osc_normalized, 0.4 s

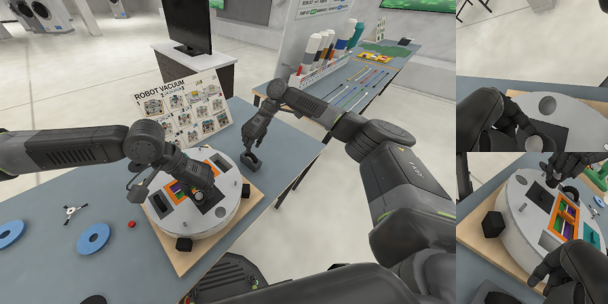R 482 -203 935, 0 1 -100, -49 87 1, 19, tips 15 23 124, 15 70 126, 7 44 74, -10 40 66, -22 39 60. L 304 23 960, 3 11 -99, 25 96 11, 16, tips 15 -25 124, 15 -67 125, 6 -45 63, -10 -43 55, -22 -42 51. Base. Head -11 46. Camera 92 -16 1379, 65 -14 -75, -20 -98 1

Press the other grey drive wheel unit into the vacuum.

[0.000, -0.005, -0.002, 0.003, 0.004, 0.016, 0.60, 0.000, 0.000, 0.000, 0.000, 0.000, 0.000, 0.000, 0.000, 0.000, 0.000, 0.000, 0.000, 0.000, 0.000, 0.000, -0.206, -0.302, -0.079, 0.023, -0.006, -0.340, 0.98, 0.000, 0.000, 0.000, 0.000, 0.000, 0.000, 0.000, 0.000, 0.000, 0.000, 0.000, 0.000, 0.000, 0.000, 0.000, 0.000, 0.000, 0.000, 0.000, 0.000]
